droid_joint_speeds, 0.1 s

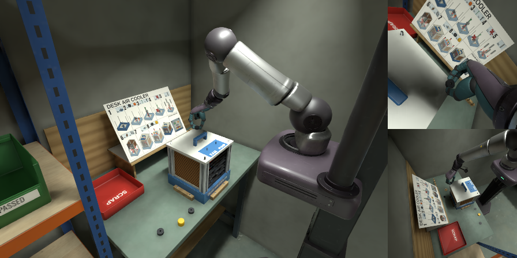R joints -20 57 -53 105 -73 -53 72, 571 -93 251, 1 0 -100, 96 27 1, 19, tips 15 30 124, 24 63 125, 6 64 125, -10 43 56, -22 42 51. Torso joints 921. Base. Camera -22 684 735, 55 -70 -46, -78 -62 1

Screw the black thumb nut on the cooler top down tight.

[0.00, 0.00, 0.00, 0.00, 0.00, 0.00, 0.00, 0.95, -0.009, -0.031, 0.010, 0.009, 0.012, 0.010, 0.000, 0.012, 0.011, 0.000, 0.000, 0.000, 0.000, 0.000, 0.000, 0.000, 0.000, 0.000, 0.00]
